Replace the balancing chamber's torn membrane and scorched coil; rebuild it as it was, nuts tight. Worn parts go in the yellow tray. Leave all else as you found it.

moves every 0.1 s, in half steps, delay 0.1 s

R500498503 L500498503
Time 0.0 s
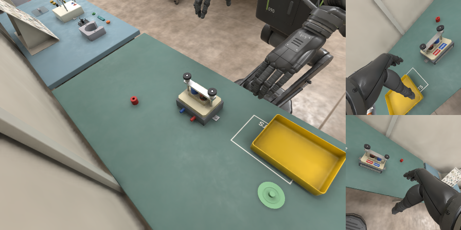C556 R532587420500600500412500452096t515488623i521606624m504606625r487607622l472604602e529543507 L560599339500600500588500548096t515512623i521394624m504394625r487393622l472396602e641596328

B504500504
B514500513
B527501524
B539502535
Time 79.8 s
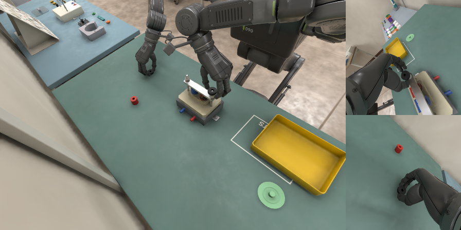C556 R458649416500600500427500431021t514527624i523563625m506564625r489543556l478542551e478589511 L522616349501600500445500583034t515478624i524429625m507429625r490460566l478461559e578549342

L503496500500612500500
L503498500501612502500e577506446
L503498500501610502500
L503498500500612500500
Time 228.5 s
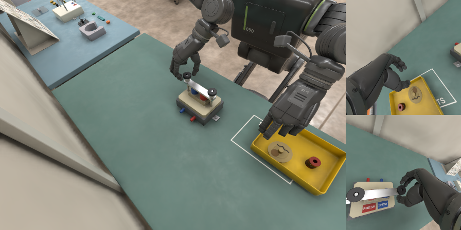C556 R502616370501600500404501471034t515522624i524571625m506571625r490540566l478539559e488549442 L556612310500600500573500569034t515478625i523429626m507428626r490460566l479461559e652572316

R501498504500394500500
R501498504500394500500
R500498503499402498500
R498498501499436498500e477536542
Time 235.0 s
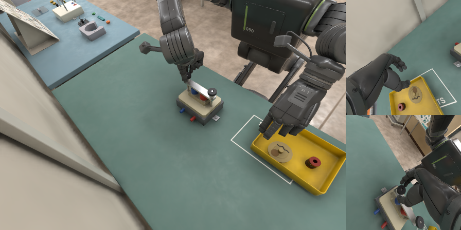C556 R502617370500600499518501598034t515522624i523571625m506572625r490541564l478540559e495559420 L556612310500600500573500569034t515478625i523429626m507428626r490460566l479461559e652572316

R498498504500392500500e513474507
R500498503500392500500
R500496503500392500500
R501498502500390500500e484476541
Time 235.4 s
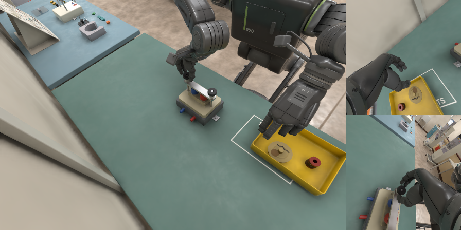C556 R502617370500600500442500582034t515522624i523571625m506572625r490541566l479539560e499553422 L556612310500600500573500569034t515478625i523429626m507428626r490460566l479461559e652572316

R501498502500390500500
R501498504500394500500
R500498503499392498500e458494569
R500498503499392498500
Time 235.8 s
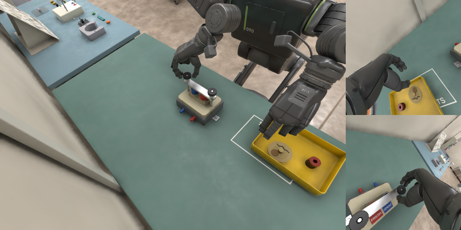C556 R502617370500600500401500515034t515522624i523571625m506572625r490541566l479540560e493549433 L556612310500600500573500569034t515478625i523429626m507428626r490460566l479461559e652572316

R500498503500390500500
R500498503500392500500
R500498503500394500500e448540588
R500498503500394500500
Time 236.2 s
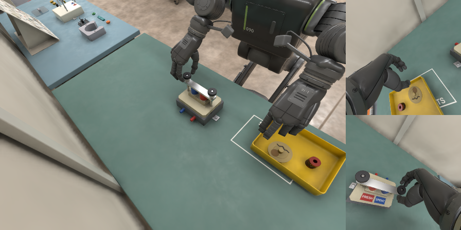C556 R502617370500600501427501432034t515522624i523571625m506572625r490541566l479540560e480554454 L556612310500600500573500569034t515478625i523429626m507428626r490460566l479461559e652572316

R500498503499396498500
R500498503499428498500
R497498503497468500500
hold
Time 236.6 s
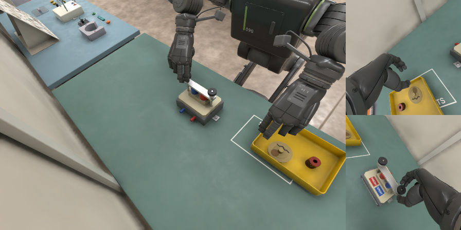C556 R502617370500600500471500404034t515522624i523571625m506572625r490541566l479540560e474563464 L555611310500600500573500569034t515478625i523429626m507428626r490460566l479461559e652572316

hold
R501500502502500499500t500501500m500499500
Rt500505500i500496500m500495500
hold
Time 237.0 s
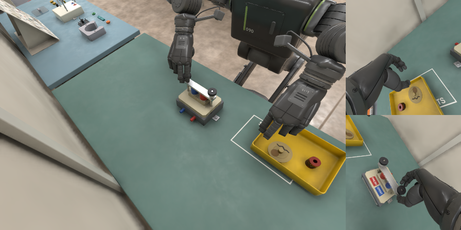C556 R502617370500600500472500404033t515523624i523571625m506571625r490541566l479540560e473563465 L556612310500600500573500569034t515478625i523429626m507428626r490460566l479461559e652572316

Rt500504500m500495500
Rt500499500i500496500m500495500
R500498503500502500500m500497500e503492500
R500498503500514500500i500496500m500500499
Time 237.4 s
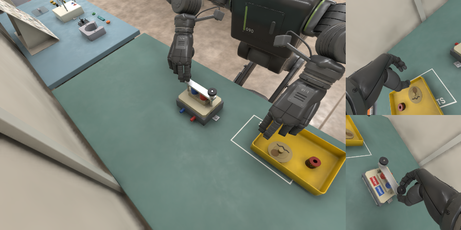C556 R502617370500600500471500404026t515525624i523566625m506566626r490541566l479540560e473563465 L556612310500600500573500569034t515478625i523429626m507428626r490460566l479461559e652572316

R501498504500532500500t501503500i500500499m500497499
R501500504500564500500t501508498i500498499m500495498r500500498l500500498
R501498504500592500500t501510498i499497499m500494498r500500497l500500497e540448435
R501498502500606500500t500507498
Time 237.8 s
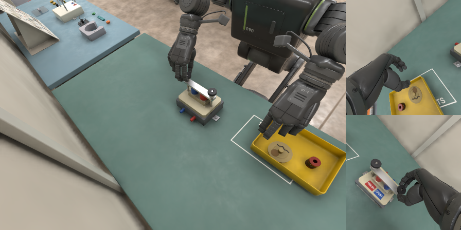C556 R502617370501600500441501419023t515527624i524566625m507565625r490541565l479540559e476559461 L556612310500600500573500569034t515478625i523429626m507428626r490460566l479461559e652572316

R501498502500608500500t500508498i499496499r500500497l501500497
R500498503500608500500t500507498r500500497e560466408
R500498503501610502500t501509498m499494498l501501498
R500496503501610502500t501507499r500500497l500500498
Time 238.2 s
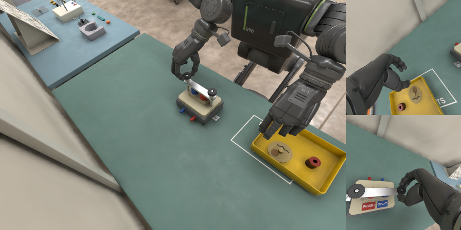C556 R502617370501600500401501485023t515527624i524565625m507565625r490540561l479540555e487549443 L556612310500600500573500569034t515478625i523429626m507428626r490460566l479461559e652572316

R500498503500610500500m500495499l500500498
R501498504500610500500t501508498r500501497l500500498
R501498504500608500500t501510498m500494498l500501498e530518445
R500498503500606500500t501511497i499495499r500501498
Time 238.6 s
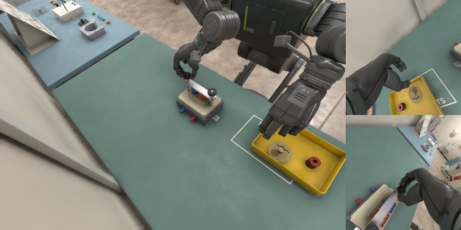C556 R502617370500600500422500562023t515527624i524565625m506565626r490541558l479540553e496550428 L556612310500600500573500569034t515478625i523429626m507428626r490460566l479461559e652572316

R500498503500606500500t501512497m500493497r500501498l500501499
R501498504500608500500l500501499
R501498504498608501500r499501499e494522487
R500498503498608501500t501509498i499496499m499494498r499501499
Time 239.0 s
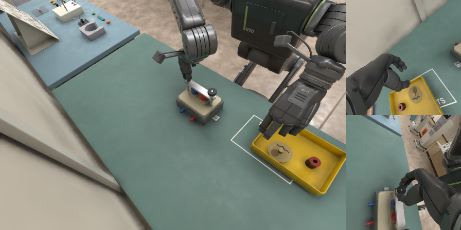C556 R502617370500600500490500599022t515527624i524565625m507564625r490542556l478542551e498555420 L556612310500600500573500569034t515478625i523429626m507428626r490460566l479461559e652572316

R500498503500606500500t501508498i500497499m499495498
R500498503500608500500t501507498e475506523
R500498503500608500500e463504540
R500498503498610501500t501508498
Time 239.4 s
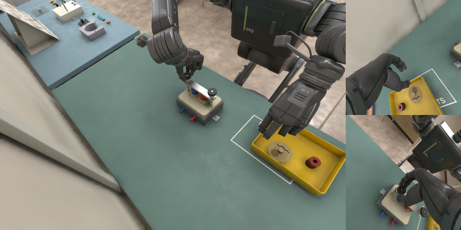C556 R502617370499600500564500577023t515527624i524565625m506565625r489543556l478542551e494558422 L556612310500600500573500569034t515478625i523429626m507428626r490460566l479461559e652572316

R501498504497608500500t501509498i499496499m500494498
R501498504499608498500t501511498i499495499
R500498503499610498500m500493498e460488594
R500498503498610501500
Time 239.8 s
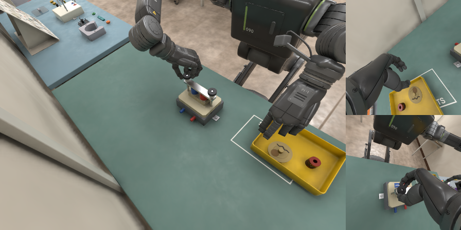C556 R502617370500600501600500508022t514527624i524565625m506565625r489543556l478542551e486556437 L556612310500600500573500569034t515478625i523429626m507428626r490460566l479461559e652572316

R501498504498610501500e479478599
R501498504498608501500m500493497e487480592
R500498503498598501500e497480577
R500498503497564500500
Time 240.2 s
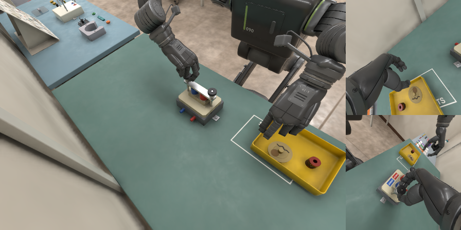C556 R502617370500600501576501435022t514527624i524565625m506565625r489543556l478542551e481551456 L556612310500600500573500569034t515478625i523429626m507428626r490460566l479461559e652572316

R500498503497526500500
Rt502507498i499497499m500495498
hold
Rt501506499m500496499
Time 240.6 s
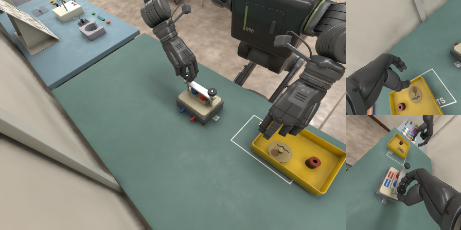C556 R502617370500600500561500421023t515527624i524565625m506565625r489543556l478542551e482549462 L556612310500600500573500569034t515478625i523429626m507428626r490460566l479461559e652572316

Rt500502500i500499500m500498500
R501498504500498500500t499500500i501500500m500501500
R501498504500488500500t499499500i500501500
R501498504500472500500t500498500i500502500m500502500
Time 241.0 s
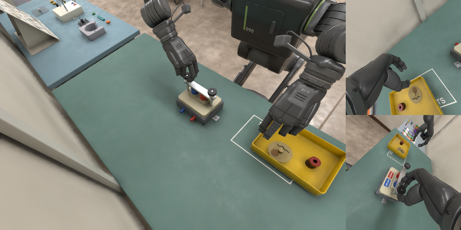C556 R502617370500600500564500423025t515526624i524566625m506566626r489543556l478542551e481550462 L556612310500600500573500569034t515478625i523429626m507428626r490460566l479461559e652572316

R501498502501440502500t500498500i500503500m500502500
R501500502501410502500t500496500i500503500m500504500
R501500502500394500500t500498500m500503499
R501498502499390498500i500502500m500503499r500500503l501498502
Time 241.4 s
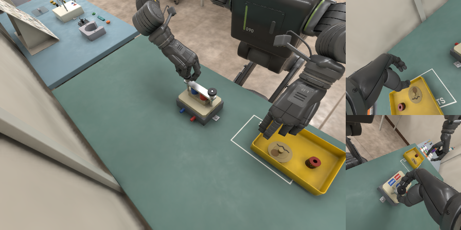C556 R502617370499600500592501461031t515523624i524569625m506569626r489543556l478542551e478557455 L556612310500600500573500569034t515478625i523429626m507428626r490460566l479461559e652572316

R501498502500392500500r500499503l501497503
R500498503501392502500m500501500r500498507l500499504
R501498504501390502500r500499503l500499503
R503498503501390502500i499501500r500500502
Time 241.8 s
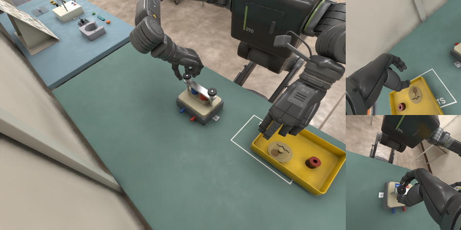C556 R502617370500600499592500540033t515523624i524571625m506571625r490541561l478540555e481565436 L556612310500600500573500569034t515478625i523429626m507428626r490460566l479461559e652572316

R501498502501392502500r500500502l501500502e553490435
R500498503501390502500l501500502e570452444
R500496503501390502500r500500502e574436461
R501496504500392503500r500500502l500500502e555448479
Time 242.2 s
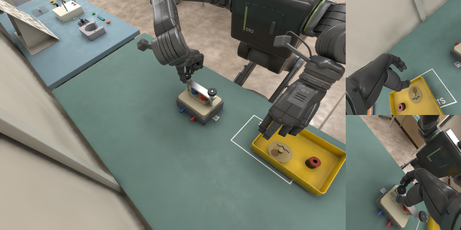C556 R502617370500600500536500593034t515523624i523572625m506572625r490541563l479539557e492563422 L556612310500600500573500569034t515478625i523429626m507428626r490460566l479461559e652572316

R501498504500390500500r500500502
R498498504500390500500l500500502
R497498503500390500500r500499501e500474523
R500498503500392500500
